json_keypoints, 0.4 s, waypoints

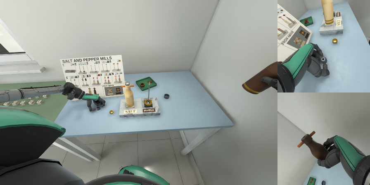R 486 -268 352, 70 70 -14, 71 -70 0, 47, tips 15 14 124, 21 75 125, 5 75 125, -13 73 122, -28 90 109. L 362 445 1, -23 -30 -93, -79 62 0, 21, tips 17 -22 106, 17 -71 108, 6 -44 75, -10 -40 66, -21 -39 60. Base. Head 21 40. Camera 113 31 530, 66 28 -70, 36 -93 -3
{"right": {"points": [402.3, -352.6, 368.8, 462.1, -244.7, 351.9, 509.5, -291.5, 352.0], "thumb": [14.7, 13.6, 124.1], "index": [20.7, 75.1, 125.2], "middle": [4.6, 75.2, 124.9], "ring": [-12.8, 73.1, 121.6], "little": [-27.9, 90.1, 109.0]}, "left": {"points": [390.5, 481.3, 112.0, 346.5, 457.9, 1.0, 378.4, 432.9, 1.0], "thumb": [16.7, -22.0, 106.4], "index": [16.9, -71.4, 107.8], "middle": [6.2, -43.7, 74.5], "ring": [-9.9, -40.3, 66.2], "little": [-21.5, -39.3, 59.9]}, "base": [0.0, 0.0, 0.000], "head": [0.373, 0.701]}

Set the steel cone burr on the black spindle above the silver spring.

{"right": {"points": [402.1, -352.7, 369.1, 467.2, -250.0, 352.2, 504.0, -286.4, 352.3], "thumb": [16.2, 31.6, 121.2], "index": [20.5, 64.4, 123.6], "middle": [4.3, 69.3, 123.6], "ring": [-12.3, 71.2, 121.8], "little": [-27.8, 90.2, 109.0]}, "left": {"points": [391.0, 481.0, 105.5, 347.0, 457.6, -5.6, 379.1, 432.4, -5.5], "thumb": [16.7, -21.8, 106.0], "index": [17.0, -71.9, 107.1], "middle": [6.2, -43.7, 74.6], "ring": [-10.0, -40.4, 65.6], "little": [-21.3, -39.3, 60.0]}, "head": [0.372, 0.701]}
